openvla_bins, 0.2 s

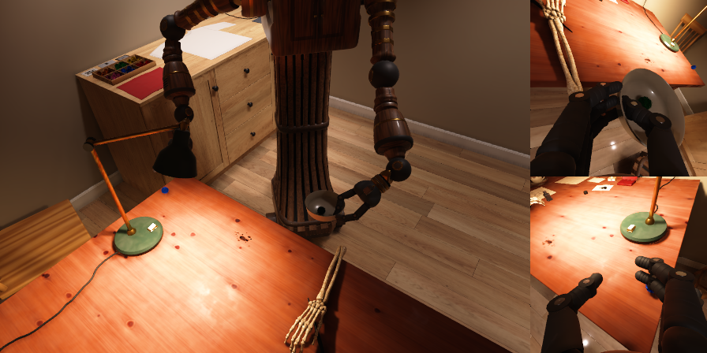R -329 -21 1345, -4 96 -27, -99 0 15, 48, tips 0 -33 145, 23 32 147, 0 32 146, -23 103 129. L 241 124 1155, -77 62 12, -55 -75 36, 0, tips 0 8 144, 23 -4 146, 0 -7 146, -23 -3 145. Camera 955, -6 -75 -66

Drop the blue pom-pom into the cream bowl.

99 129 144 135 135 151 96 128 128 128 128 128 128 128 128 128 128 128 128 129 128 128 128 128 128 0 128 128 128 128 128 128 128 128 128 128 128 128
